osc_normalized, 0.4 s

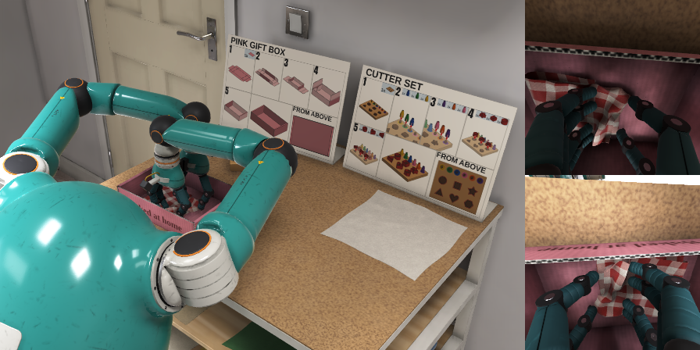R 416 137 25, 3 5 -100, 4 100 5, 40, tips 0 -28 145, 12 29 146, -12 30 146. L 486 126 23, -11 3 -99, -4 -100 -3, 44, tips 0 31 145, 12 -30 146, -12 -30 147. Base. Camera -478 -737 897, 71 47 -53, 56 -83 0

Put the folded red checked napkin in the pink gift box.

[0.000, -0.035, -0.004, 0.000, 0.000, 0.000, 0.53, 0.000, 0.034, -0.001, 0.000, -0.032, 0.000, 0.000, -0.026, 0.000, 0.000, 0.000, 0.000, 0.000, 0.000, 0.000, 0.31, 0.000, 0.000, 0.000, 0.000, 0.000, 0.000, 0.000, 0.000, 0.000, 0.000, 0.000, 0.000]
